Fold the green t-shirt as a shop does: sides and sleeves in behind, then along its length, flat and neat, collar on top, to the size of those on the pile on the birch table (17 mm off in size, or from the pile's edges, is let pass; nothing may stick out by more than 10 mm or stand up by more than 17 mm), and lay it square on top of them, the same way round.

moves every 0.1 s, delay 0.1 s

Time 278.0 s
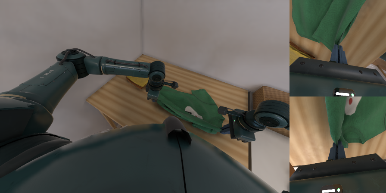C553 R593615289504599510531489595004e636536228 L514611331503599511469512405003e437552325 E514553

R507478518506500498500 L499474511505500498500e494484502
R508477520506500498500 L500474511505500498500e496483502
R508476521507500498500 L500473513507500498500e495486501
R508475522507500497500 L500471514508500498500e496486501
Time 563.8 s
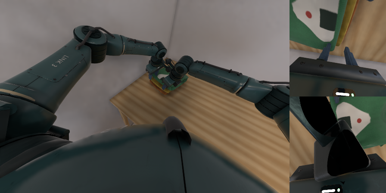C553 R533613357486593533577490563046e597555288 L514612380494597524423510437044e459535326 E514553

R501504501 L501504500
R501504500 L501503500
R501503500 L501503501
R501503500 L501503501
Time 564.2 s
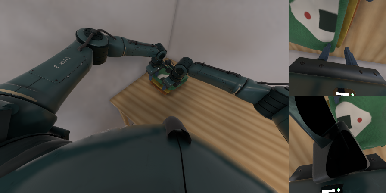C553 R534615357486593533577489563046e596556288 L514614381494597524423511437044e460537326 E514553

R500503501 L501503500
R500503501 L500503500
L500502501
R501502500 L500502501
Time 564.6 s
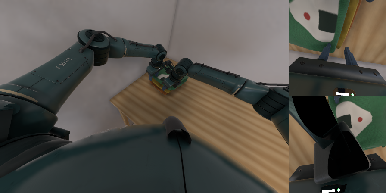C553 R534616358486593533577489563045e596557288 L514615381494597524423511437044e460537326 E514553

L501502500
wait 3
R500501501
R500502501 L500502501
hold
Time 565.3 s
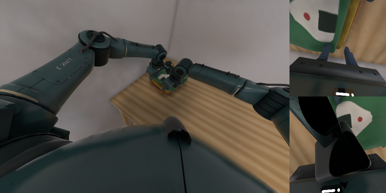C553 R534616358486593533577489563045e596557288 L515615381494597524423511437044e461538326 E514553

L500502500
R500502501
R500503501 L500503501
hold
hold
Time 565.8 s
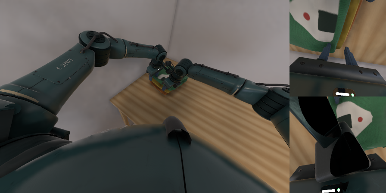C553 R534616358486593533577489563045e596557288 L515615381494597524423511437044e461538326 E514553

hold
R500503501
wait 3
R501503501500500500494 L500503501500500501496
R502503502 L500503501500500500500
R502503502500500499493 L501503502501500499493
R502503502501500497500 L501503502502500498500
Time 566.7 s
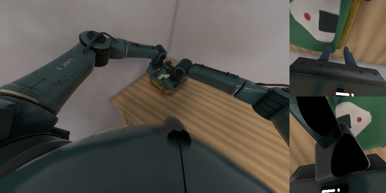C553 R534616358486593534577489563039e596557288 L515615382494597525423511437040e461538326 E514553

R501503502502499497494 L501503502502500497495
R502503502503500497500 L502503502502500497500
R502503502503500497495 L502503502502500497494
R502503502502500497500 L502503502502500497500
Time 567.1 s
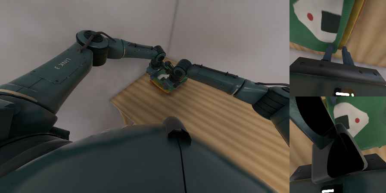C553 R535616359491592537576483562029e596557288 L516616382498596528424517437029e459538326 E514553

R501503502501500498493 L502503502502500497495
R502502502501500498500 L502502502
R502503502500500499496 L501503502500500500496
R502503502 L502503502500500500500
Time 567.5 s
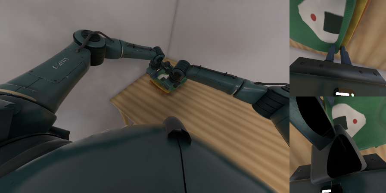C553 R536616360494592540575478562018e595556288 L517615383502595531425522438019e457538327 E514553

R502503501500500500492 L502503502500500500492
R503503502500500500493 L502502502500500500492
R503503502 L502503501
hold
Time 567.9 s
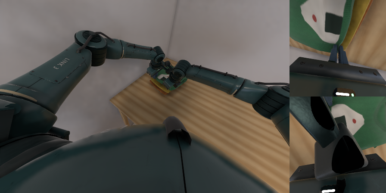C553 R537616361494591540575477562008e596556288 L518615384503595532425523438007e458538327 E514553

L501503501
R502504501
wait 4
L501504501
hold
hold
hold
R502503501 L500502501
R502502501 L500501500
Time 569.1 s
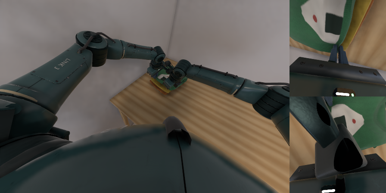C553 R537616361494591540575478562008e596556288 L518615384503595532425523438007e459539326 E514553

R501500501 L500500500499500501500
R501499500499500500500 L500499501
R500499500 L500498500
R500498500 L500498500
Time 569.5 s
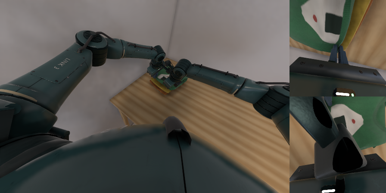C553 R537615361494592539575478562008e596556288 L518615384502595531425522438006e459538326 E514553

R499498500499500501500 L499498500499500501500
R499498499 L499498499
R498498499499499501500 L498498498499500501500
R497497498499499501500 L497498498499499501500
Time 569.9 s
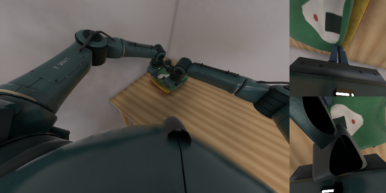C553 R537614360493592538576480562007e596556288 L517614384501595530424520438006e458538326 E514553

R496498498499500501500 L496498498499499501500
R496499498499500502500 L496499498499500501500
R496499498 L496500498499500502500
R497500498499499501500 L497500498498499502500
